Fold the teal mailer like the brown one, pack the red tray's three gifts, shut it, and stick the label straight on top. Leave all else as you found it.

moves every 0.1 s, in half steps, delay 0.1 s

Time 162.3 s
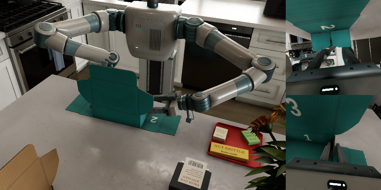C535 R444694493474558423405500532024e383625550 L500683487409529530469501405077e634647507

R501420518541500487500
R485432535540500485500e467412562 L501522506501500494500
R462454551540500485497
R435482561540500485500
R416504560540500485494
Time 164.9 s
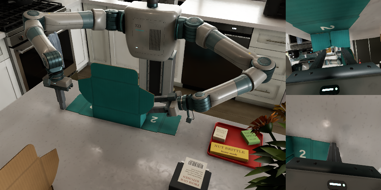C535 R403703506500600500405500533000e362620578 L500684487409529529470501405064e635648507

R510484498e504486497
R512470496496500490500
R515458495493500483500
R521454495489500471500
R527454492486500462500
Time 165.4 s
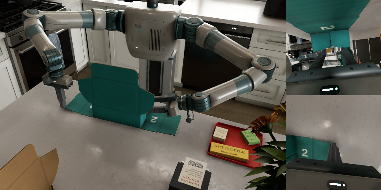C535 R404700505503600500405503532000e362618579 L500684487409529529470501405064e635647507

R533456491479500457500
R539460488471502458500
R546470484462508466500
R552484484458512476500
R552494484455516487500
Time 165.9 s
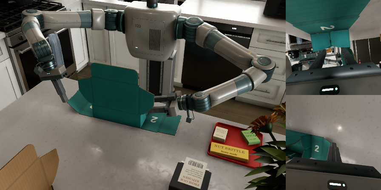C535 R409691504528594483410532530000e355622592 L500684487409529529470501405064e635647507

R546496486453518499510
R537476492454520503506e486504551 L503516504501502496500
R534454495456520505506 L503510504500502498500
R539440492460518504500 L503504504500500500500
R551440488464516504519 L502502502498500500500
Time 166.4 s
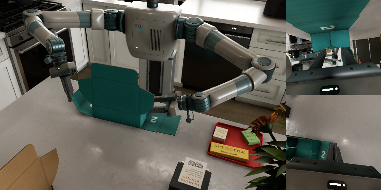C535 R417687501526583450415544529015e352625604 L500684487409529530469501405064e635648507

R564452482472514504500 L502502502
R577468477480510503519 L502502502
R587488474488506502500
R587502474e533498404
R562508482
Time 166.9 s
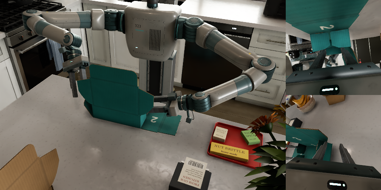C535 R430678497517571432417547528053e354624597 L500683487409528529469500405064e635648507

R533506491 L503502504500500500500
hold
hold
hold
L500504502
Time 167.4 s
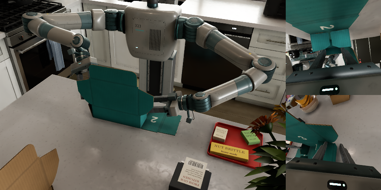C535 R438679494517570431417548528053e357624588 L500683487409528530469500405064e635648508

hold
R514514498503500504511 L500504502502500498503
R539530490 L501502504
R556538483506500513500 L503502504504498497500
R554534481510500527500 L503502504
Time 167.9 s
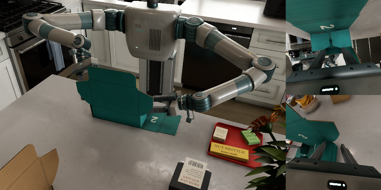C535 R441680493517571431417548528064e358625585 L500683487409528530469501405067e635648507

R539530488514498538494
R519534495517500546500e578458392
R504544501518500548489e576462405
R493550505517500546500
R487550506515500540493
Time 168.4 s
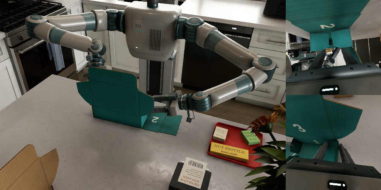C535 R448687491498578438408523531051e372620563 L500683487409528529470502405067e635647508

R485548506511500531500 L499498504
R485538506502500522491 L499496504
R485524508490500516500
R487508508480500513488
R487496508472502513500
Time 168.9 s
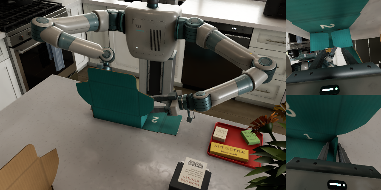C535 R446696491481579442405501532035e380620553 L500683487409529529470502405067e635647508

R491492508469502511490
R493490507467500511491
R495490507471500511491
R499494504477500510500
R501496504485500506500
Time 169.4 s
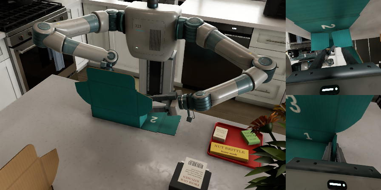C535 R444696493475563426405501532014e381626551 L500682487409529529470502405067e635647508

L500500502
R502496502494498503500
hold
hold
R502508502 L500504500
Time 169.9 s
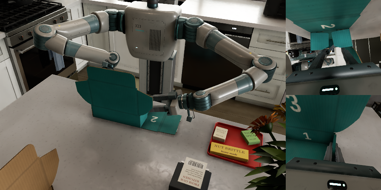C535 R444695493473559424406500533009e383627550 L500682488409528529470502405067e635647508

R502518502492498501500 L500506500
R502530502490500504500
R503536504488500504500 L498502502
R503542504490500504500
R502540502492500501500
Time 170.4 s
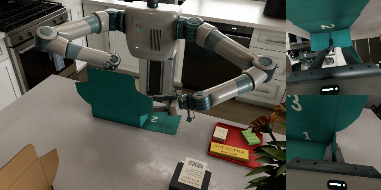C535 R444697493472556422406500533010e383630549 L500683488409528529470502405067e635647508

R501540504 L498502500
R500538502
hold
hold
hold
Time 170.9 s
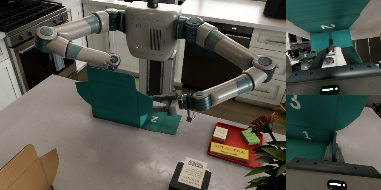C535 R444698493473557423406500533010e383631549 L500683488409528529470501405067e635648508

R500530500488498504503
R500528500490498504500
R500522500
R498504498491500506500
R498492498492500503500
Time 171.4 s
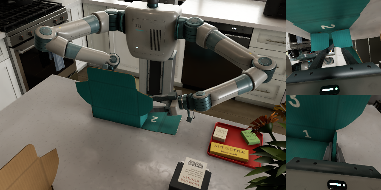C535 R445699493474560424405500532013e383630550 L500683488409528529470501405067e635648508

R498488498
hold
hold
hold
hold
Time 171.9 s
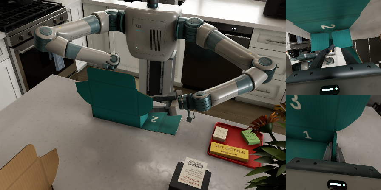C535 R445698493474558423405500532013e383630550 L500683488409528529470502405067e635647508

R500498498 L511480494493508495500
R499496496 L524462488482518491494e490460487
R497494496 L541458479471530486500e483442480
R498496498498500500496 L555472477465540481495e476446478
L562486472460544480500e470450475
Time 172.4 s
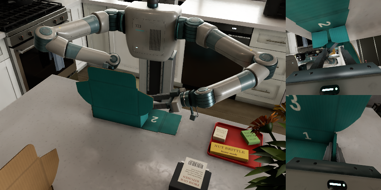C535 R445697492474557422405500532013e383630549 L505678485414537536459494409056e635642506

R498498500500500500500 L566490469458546478496e465454473
R497498496 L566492469456546479500
R494498491 L566494467456546479493
R493498481 L559502462456546479500
R489498471 L552510457458546478492
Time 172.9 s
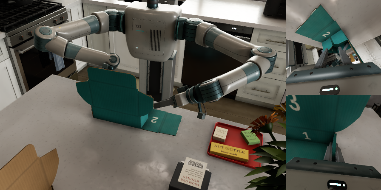C535 R444697491474557422405500532010e383629550 L519676478436561546430477433045e629632502

R486498464 L543520453458546478500
R483498460e497486505 L536528450458546478492
R483498460e497492505 L530532447456546479500
R484498462e500490502 L530532445456546477491
R487500472e500500502 L529534443456546477500
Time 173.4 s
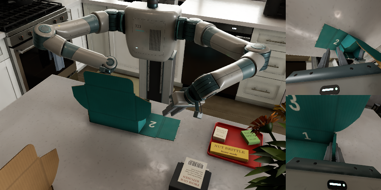C535 R441697483474557423405500532010e382627550 L528681467462583541409474469020e619626497

R491498479 L529532441456546479492
L527532439456546479500
L527530439456546479495
L527530439456546479500
R500500502 L527532439458544480495e479488493
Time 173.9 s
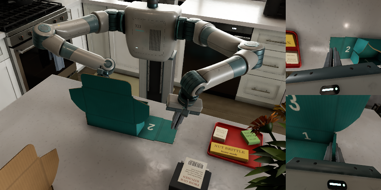C535 R440697479474557423405500532010e381627551 L534689453487597520402485509004e610622493

R500510502498500500500 L520544450465536483500
R500520502496500501500 L512556464471528486500
R501520504 L505562481483516493500
L501558492
L500540498
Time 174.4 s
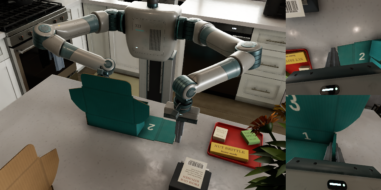C535 R440697479474557422405500532010e381627551 L538699445500600501406500533000e608622492

L500520498
hold
hold
L491500508
L486500512500498500500
L482498515
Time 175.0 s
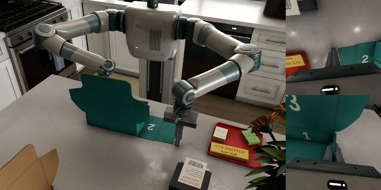C535 R440697479473557422405500532010e382627551 L538703444500600500406500533000e608625492

L485496510
L491490506
L491480506
L489466506503500508500
L485458506507500517500
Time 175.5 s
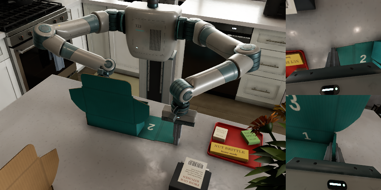C535 R440697479473557422405500532010e382627551 L536702446500600500405500532000e607624491

L481454509511500529500
L477454510512500539500
L470456513509498545500
L464460514504496550500e561522527
L456470515491494548500
